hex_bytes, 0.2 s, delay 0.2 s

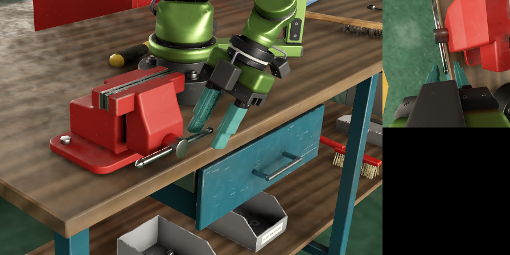R 47 425 876, -39 91 -16, -74 -21 64, 38. Camera 1246, 2 43 90, 100 -5 0

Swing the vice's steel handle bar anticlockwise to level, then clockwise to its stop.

80F7F775F80080080098B
